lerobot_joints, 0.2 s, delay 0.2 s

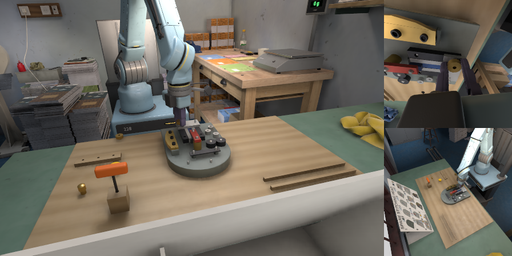R joints -22 24 -1 128 -7 33 80, 421 142 74, 0 1 -100, -93 -37 0, 23. Torso joints 506. Camera 1021 46 349, -88 19 -44, 23 97 -4
{"j1.pos": -22.0, "j2.pos": 23.9, "j3.pos": -0.9, "j4.pos": 127.6, "j5.pos": -7.1, "j6.pos": 33.1, "j7.pos": 80.0, "grip.pos": 31, "t1.pos": 505.7}

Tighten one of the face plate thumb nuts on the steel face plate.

{"j1.pos": -27.8, "j2.pos": 24.0, "j3.pos": -8.7, "j4.pos": 127.7, "j5.pos": -1.3, "j6.pos": 33.7, "j7.pos": 103.7, "grip.pos": 0, "t1.pos": 505.6}
